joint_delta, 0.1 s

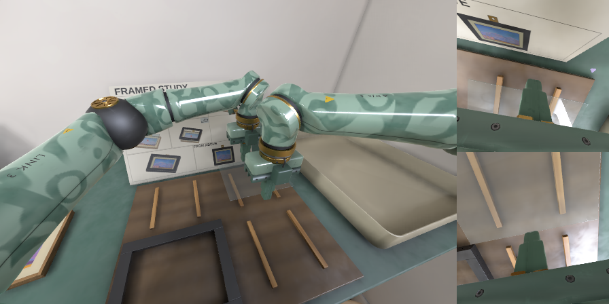R joints 130 12 -101 93 -101 100 -164, 524 -5 63, -2 0 -100, 51 -86 -1, 0. L joints 120 12 -92 65 -122 115 45, 657 74 64, 3 2 -100, 51 -86 0, 0. Torso joints 124. Base. Camera 260 23 368, 79 21 -58, 26 -97 0

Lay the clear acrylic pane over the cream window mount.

R500502503505495493508500 L499503504513506505506500 B500500500
